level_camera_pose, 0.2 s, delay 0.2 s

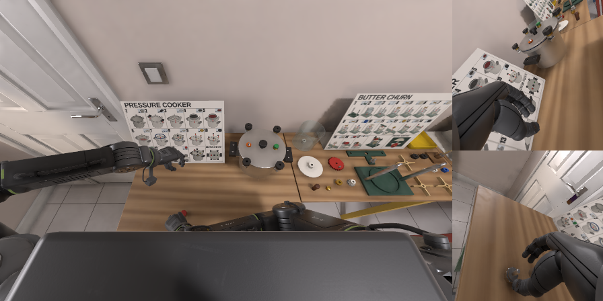R -176 630 49, 0 100 0, -77 0 64, 37, tips 13 15 105, 20 64 105, 5 64 106, -8 34 56, -18 33 50. L -186 525 255, 1 100 0, -71 0 -71, 16, tips 13 -25 105, 20 -54 106, 6 -54 106, -8 -33 56, -18 -33 50. Base. Head 0 58. Camera 677, 0 85 53, 100 0 0
R456657262500600500423500564037t500500500i500500500m500500500r500500500l500500500 L453631314501600500429500429016t500500500i500500500m500500500r500500500l500500500 B500500500 E500500

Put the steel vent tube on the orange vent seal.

R456661262501600500423500563036t499500499 L454631314501600500429500429016m500499500
